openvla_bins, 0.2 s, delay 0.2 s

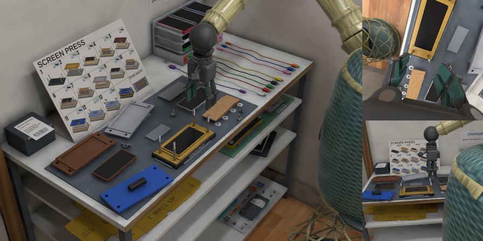R 66 -71 1728, -1 81 59, -81 -35 47, 68. Base. Camera 1107, 0 -81 -59

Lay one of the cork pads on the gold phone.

146 125 161 129 126 125 154 128 128 128
